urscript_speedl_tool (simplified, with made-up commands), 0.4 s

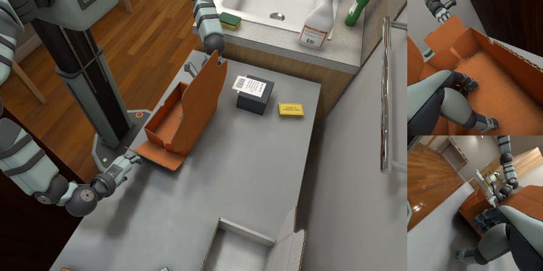R -232 715 331, 17 93 33, 42 -37 83, 51, tips 12 8 104, 18 71 105, 3 71 105, -11 71 102. L -59 754 583, -23 97 12, 38 -2 92, 65, tips 13 0 104, 18 -78 105, 4 -78 105, -10 -79 102. Base. Camera 773, 0 84 54, 100 0 0

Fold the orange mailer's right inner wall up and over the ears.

right: speedl(in_tool([-0.001, 0.095, -0.031, -0.21, 0.00, 0.00]), a=5)
right: rq_move(91)
right: set_thumb([0.000, 0.000, 0.000])
right: set_index([0.000, 0.000, 0.000])
right: set_middle([0.002, 0.000, 0.001])
right: set_ring([0.000, 0.000, 0.000])
left: speedl(in_tool([0.000, 0.000, 0.000, 0.00, 0.00, 0.00]), a=5)
left: rq_move(45)
left: set_thumb([0.000, 0.000, 0.000])
left: set_index([0.000, 0.000, 0.000])
left: set_middle([-0.003, -0.004, 0.002])
left: set_ring([0.000, 0.000, 0.003])
set_base([0.000, 0.000, 0.000])
